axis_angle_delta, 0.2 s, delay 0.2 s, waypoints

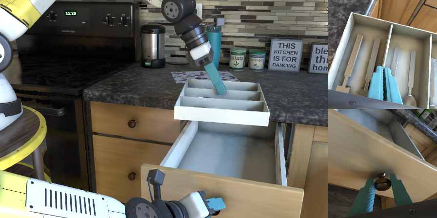R 739 57 43, 36 85 -37, 71 1 71, 31. L 706 360 233, 49 6 -87, 12 -99 0, 2. Camera 811 -546 484, -28 90 -33, 96 30 1

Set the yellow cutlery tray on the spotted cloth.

right position: 0.2 -0.6 0.0; rotation: -0.54 0.06 -0.84 0.6; gripper: 0.0
left position: -2.7 7.0 0.1; rotation: 0.01 -0.02 1.00 16.8; gripper: 0.0
